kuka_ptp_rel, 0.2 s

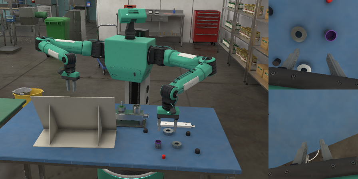R joints 105 65 -105 132 -87 84 -113, 422 -271 971, 0 1 -100, 0 -100 -1, 33. L joints 98 59 -107 85 95 -80 44, 633 443 923, 0 0 -100, 31 -95 0, 72. Torso joints 612. Base. Camera 1953 748 1634, -88 -33 -34, -36 93 2

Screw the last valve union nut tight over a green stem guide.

R: PTP_REL {A1 0.03, A2 0.01, A3 0.03, A4 0.00, A5 0.05, A6 0.04, A7 -0.01}
L: PTP_REL {A1 -1.54, A2 0.08, A3 -0.50, A4 -5.29, A5 0.68, A6 1.35, A7 8.66}
